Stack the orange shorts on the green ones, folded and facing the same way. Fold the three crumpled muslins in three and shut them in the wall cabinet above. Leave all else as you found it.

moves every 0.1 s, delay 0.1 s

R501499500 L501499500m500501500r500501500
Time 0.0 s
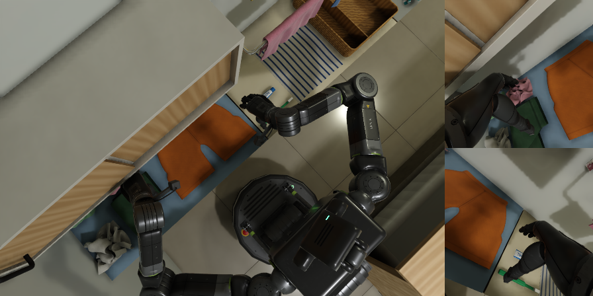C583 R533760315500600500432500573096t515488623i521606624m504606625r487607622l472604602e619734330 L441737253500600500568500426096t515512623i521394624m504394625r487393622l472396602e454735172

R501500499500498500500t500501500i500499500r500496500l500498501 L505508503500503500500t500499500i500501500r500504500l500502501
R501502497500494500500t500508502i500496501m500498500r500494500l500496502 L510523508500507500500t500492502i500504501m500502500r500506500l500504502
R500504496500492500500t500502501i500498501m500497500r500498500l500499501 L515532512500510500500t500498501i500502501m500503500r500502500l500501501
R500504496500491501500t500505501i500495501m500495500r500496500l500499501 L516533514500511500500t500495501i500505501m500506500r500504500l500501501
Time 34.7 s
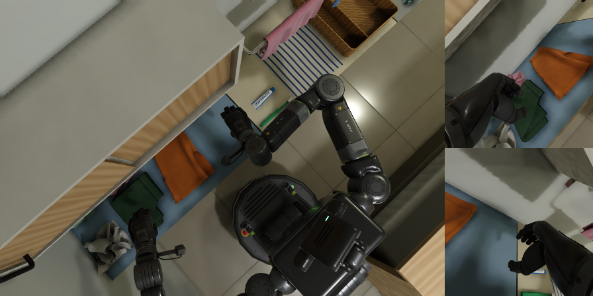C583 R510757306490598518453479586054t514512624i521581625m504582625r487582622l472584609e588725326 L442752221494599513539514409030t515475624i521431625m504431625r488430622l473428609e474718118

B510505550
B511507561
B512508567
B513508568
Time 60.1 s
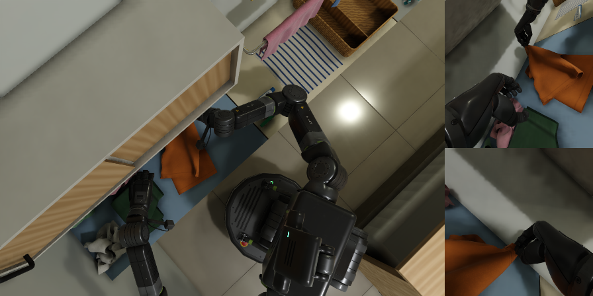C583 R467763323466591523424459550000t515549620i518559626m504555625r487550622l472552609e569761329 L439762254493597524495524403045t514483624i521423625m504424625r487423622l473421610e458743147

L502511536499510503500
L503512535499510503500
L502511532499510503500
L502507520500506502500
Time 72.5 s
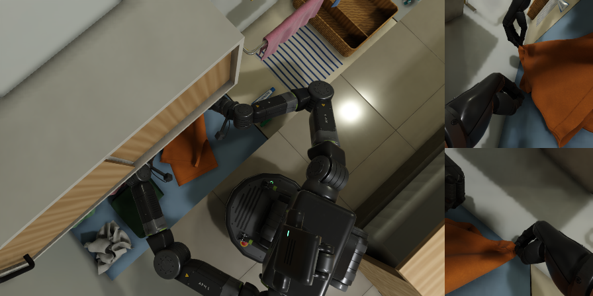C583 R481772335457585531431447549000t515549620i518559626m504555625r487550622l472552609e593759332 L441782299490593535460529413000t514450621i521445625m504446624r487449622l473447610e463741191

R498493483500496500500 L498494493500499500500t501509502i500499501m500497501r500495500l500495500
R498491480500495500500 L497493492t500517503i501492501m500492501r500490500l500494500
R498490480500495501500 L497493491500498499500t500514503i501494501m500495501r500493500l500493500
R500489482500495501500 L498494492t500513501i500491500m500492500r500492500l500491500
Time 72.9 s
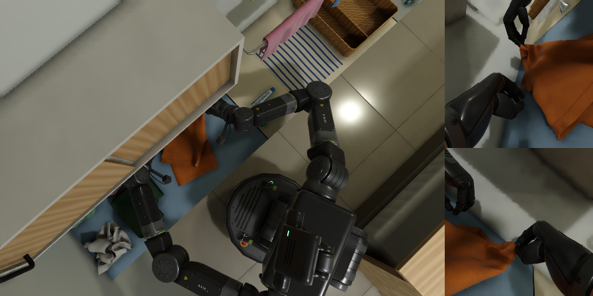C583 R480770329456585528428447546000t515549620i518559626m504555625r487550622l472552609e592759331 L440780297490593535461529413002t514460622i522443626m504443625r487444622l473443610e462740189

R502489483500495500500 L498494492500499499500t500505501i499497500m500497500r500496500l500494500
R503487485500496500500 L497494493499498499500t500506501i499494500m500494500r500494500l500493500
R504485486501497500500 L498494493t500503501i499497500m500497500l500496500
R505482487501497501500 L499494493499498500500t501504500i500496499m500495500r500495500l500495500
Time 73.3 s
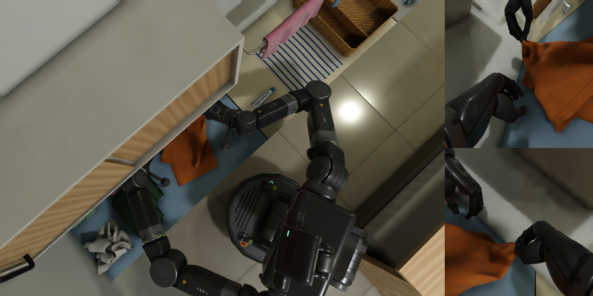C583 R480765322453585525426447540000t515549620i518559626m504555625r487550622l472552609e591759332 L438778294490594534464529411023t514472624i522434626m504435625r487435622l473433610e461739185

R505481487500497501500 L498495492499498500500t501501500i500499499m500498500r500498500l500498500
R505481488500497501500 L498495493499498500500t501503500i500497499m500496500r500496500l500496500
R506482490501497501500 L499495494499498499500i500497500
R506481492501497501500 L499495494499498499500t500504500i500496500m500496500r500496500l500496500
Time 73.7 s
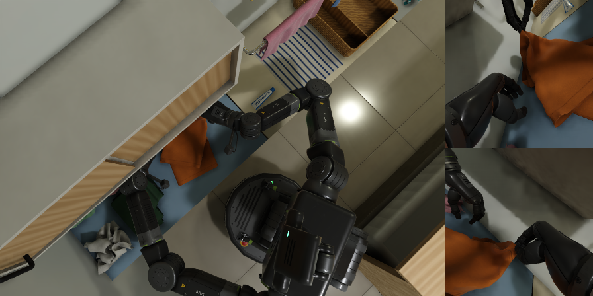C583 R482757317451584524425445537000t515549620i518559626m504555625r487550622l472552609e590757333 L437776291489594532467527410030t515475624i521431625m504431625r487430622l472428610e460737183

R507480493501497502500e503488505 L499495494499498500500
R507480493501497502500e504487505 L500495494499498500500t500503500i500497500m500497500r500497500l500497500
R506481493501497502500 L500495494499498500500t500503500i500497500r500497500l500497500
R505480493501497502500 L500495494499498499500t500503500i500497500m500497500r500497500l500497500
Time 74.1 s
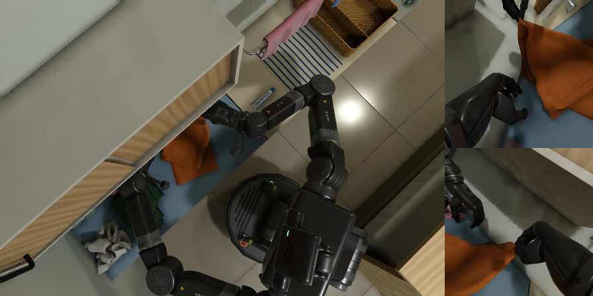C583 R485749314448582523425443533000t515549620i518559626m504555625r487550622l472552609e591752335 L437775289489595530470526408037t515479624i521427625m504427625r487426622l472425610e459736181

R505481494501497502500 L500496495500498499500m500498500
R503486496 L500497496
L501498498500499500500
L501499499
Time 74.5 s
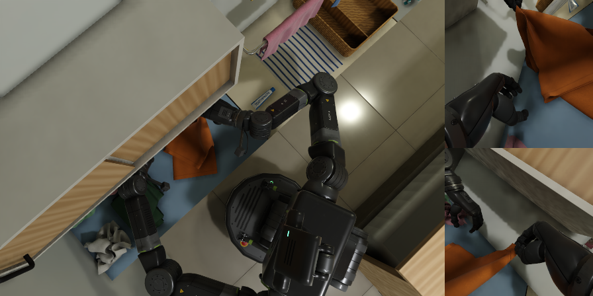C583 R486743313445581522425441530000t515549620i518559626m504555625r487550622l472552609e592749336 L437774288489595530472526408042t515481624i521425625m504424625r487424622l472422610e458735179

hold
R501499499
hold
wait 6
R500495495501496503500 L496495492502502499500t500501500i500499500r500499500l500499500e499499495
